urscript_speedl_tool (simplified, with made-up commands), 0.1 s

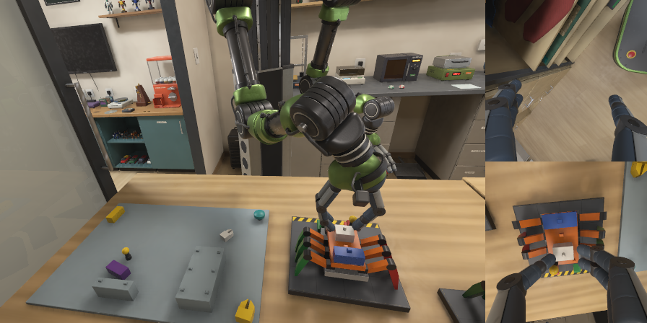R 171 343 348, -5 100 1, -98 -5 21, 32, tips 0 -24 145, 12 24 147, -12 25 147. L 474 514 803, 19 91 -38, -40 42 81, 126, tips 0 75 145, 12 -74 147, -12 -74 147. Base. Camera 1312, -4 48 87, 100 8 0

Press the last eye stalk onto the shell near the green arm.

right: speedl(in_tool([0.043, 0.254, -0.008, -0.05, -0.07, 0.21]), a=5)
right: rq_move(206)
right: set_thumb([0.000, 0.035, -0.001])
right: set_index([0.000, -0.028, 0.001])
right: set_middle([0.000, -0.022, 0.000])
left: speedl(in_tool([0.000, 0.000, 0.000, 0.00, 0.00, 0.00]), a=5)
left: rq_move(0)
left: set_thumb([0.000, 0.000, 0.000])
left: set_index([0.000, 0.000, 0.000])
left: set_middle([0.000, 0.000, 0.000])
set_base([0.000, 0.000, 0.00])
